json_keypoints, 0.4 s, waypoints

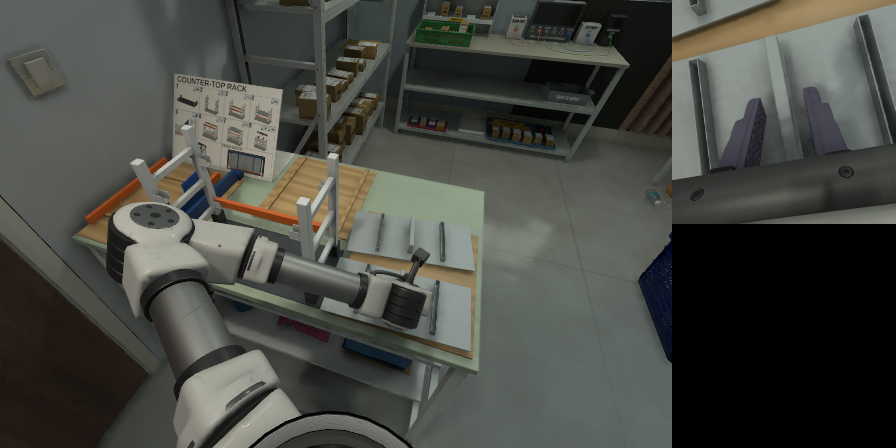R 644 -163 860, 60 -21 -77, -34 -94 -1, 34. Base. Head -2 45. Camera 252 -3 1468, 71 -3 -70, -4 -100 0
{"arm": {"points": [571.4, -137.4, 952.3, 652.7, -137.8, 860.1, 634.4, -188.3, 859.8]}, "base": [0.0, 0.0, 0.000], "head": [-0.040, 0.781]}

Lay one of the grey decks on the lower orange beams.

{"arm": {"points": [579.1, -140.4, 930.9, 660.5, -140.9, 838.7, 642.2, -191.3, 838.5]}, "base": [0.0, 0.2, 0.000], "head": [-0.040, 0.783]}
